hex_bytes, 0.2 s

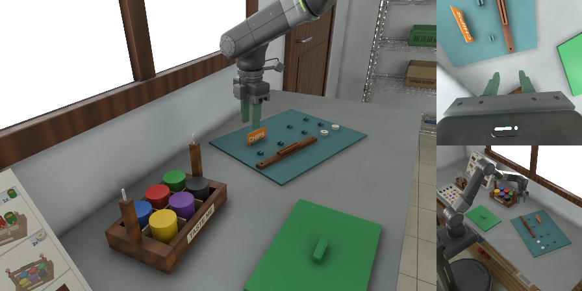R 74 353 784, 0 100 -1, 49 -1 -87, 42. Base. Camera 526, -3 48 88, 100 5 0

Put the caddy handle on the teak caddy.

A867DC9647F680B76B9D7800800800
